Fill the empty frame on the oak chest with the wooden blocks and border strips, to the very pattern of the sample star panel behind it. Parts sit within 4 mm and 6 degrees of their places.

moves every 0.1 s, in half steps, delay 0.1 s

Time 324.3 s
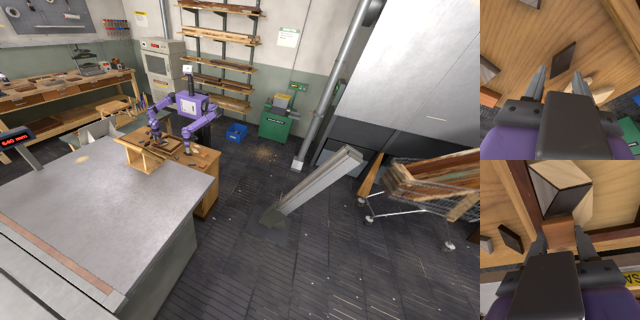C539 R312760614500600500592500461053e278712690 L392765592500600500485500599050e455674635

R500518500 L500534502
R500520500 L501532502
R501520502 L502528500
R501516502 L500518500
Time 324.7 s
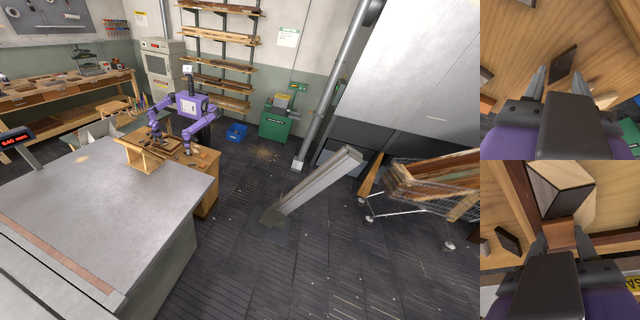C539 R312763614500600500592500461053e278714690 L392770593500600500486500599050e454676634

R500512502 L500514500
R500506500
hold
hold
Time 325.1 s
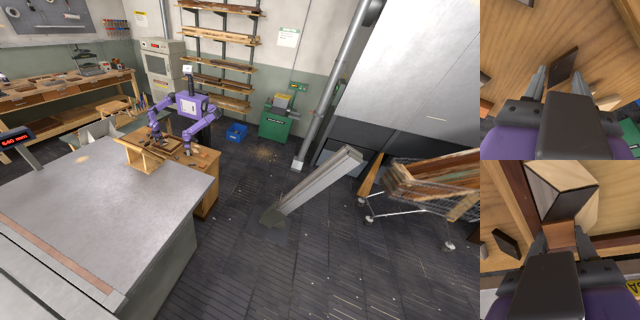C539 R312766614500600500592500461053e279715691 L392773593500600500485499599050e453677633

hold
R500500500500500500510 L500500500500500500477
R500500500500500500506
hold
hold
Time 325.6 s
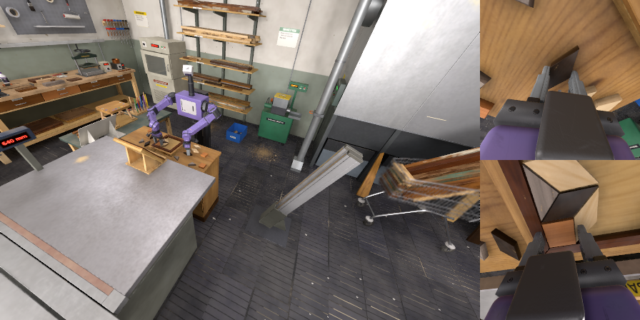C539 R312766614500600500592500461062e279715691 L392773593500600500485499599037e453677633

hold
hold
R500486500 L500484500e507496504
R497474505 L496468501500504500500e507494504
R478474530500506500500 L473450508500520500500
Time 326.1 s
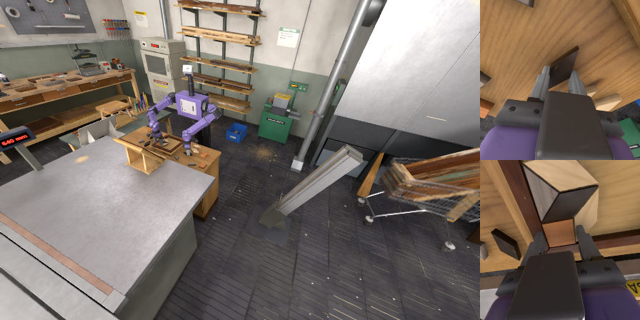C539 R312765614500600500592500461059e279715691 L392772593500600500485499599037e453677633

R456486561500510500500 L446444518500542500500
R435496589500516500500 L413444526500562500500
R423502605500518500491 L393448531498574500500
R417502611500520500500e418514607 L380464536498578500500e425500486
